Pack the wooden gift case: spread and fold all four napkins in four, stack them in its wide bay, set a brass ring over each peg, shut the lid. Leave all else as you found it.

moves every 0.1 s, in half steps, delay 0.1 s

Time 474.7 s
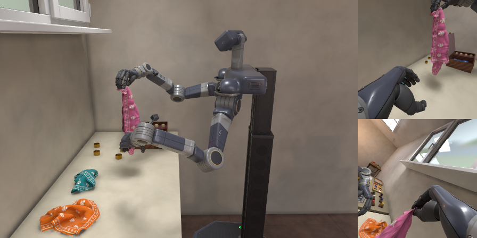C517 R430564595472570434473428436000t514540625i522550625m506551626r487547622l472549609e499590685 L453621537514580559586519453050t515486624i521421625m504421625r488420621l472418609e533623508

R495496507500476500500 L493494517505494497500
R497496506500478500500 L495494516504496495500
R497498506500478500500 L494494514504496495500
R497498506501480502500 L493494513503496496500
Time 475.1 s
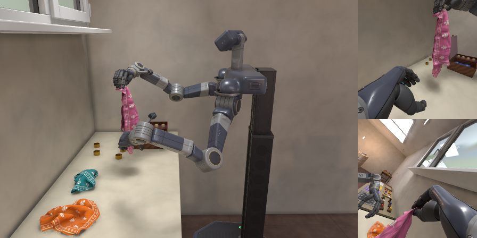C517 R429563596485570430485428432000t513540625i522550625m506551626r487547622l472549609e497585678 L451620540514577562588518457050t515486624i521421625m504421625r488420621l472418609e532623509

R498498505501482502500 L495494512503496496500
R500498504500486500500 L497494511
R500498504500490500500 L500496509502498499500
hold
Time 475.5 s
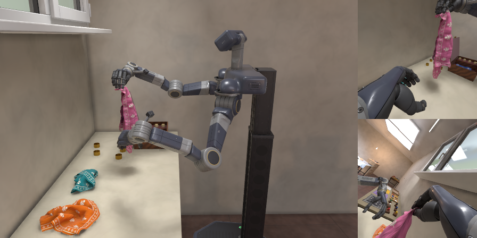C517 R428563597494570428494428431000t513540625i522550625m506551626r487547622l472549609e496578672 L449619543514576564590517460050t515486624i521421625m504421625r488420621l472418609e531623510

hold
hold
hold
hold
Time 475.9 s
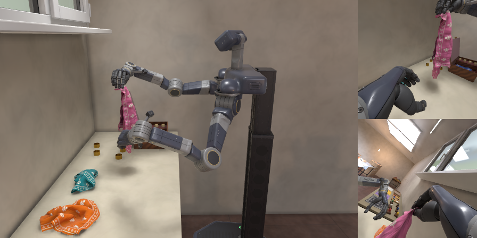C517 R428563597494570429494428431000t513540625i522550625m506551626r487547622l472549609e496578672 L449619543514576564590517460050t515486624i521421625m504421625r488420621l472418609e531623510

R505498502
hold
hold
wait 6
R511500503500496500500 L501498502
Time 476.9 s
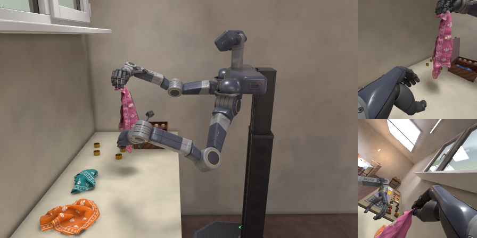C517 R428563597494570429494428431000t513540625i522550625m506551626r487547622l472549609e496578672 L449619543514576564590517460050t515486624i521421625m504421625r488420621l472418609e531623510

R517500502500492500500 L499498503500502500500
R524500503502490499500 L500498504500506500500
R531502504502486499500 L498498505500508500500
R539504504503482501500 L497496511500508500500
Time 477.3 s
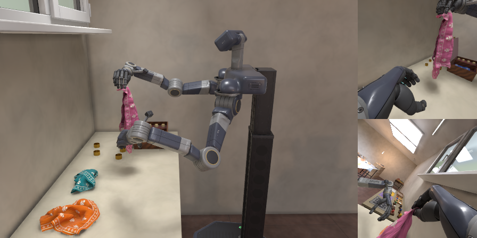C517 R432564597499570429499429430000t513540625i522550625m506551626r487547622l472549609e496578672 L448619543517575564589517457050t515486624i521421625m504421625r488420621l472418609e529622510

R544504501503480501500 L496496514500510500500
R544502501504480500500 L495496516499514503500e478482498
R544502501504478500500 L492496520501516502500
R542502502504478500500e500488496 L493496524500516500500
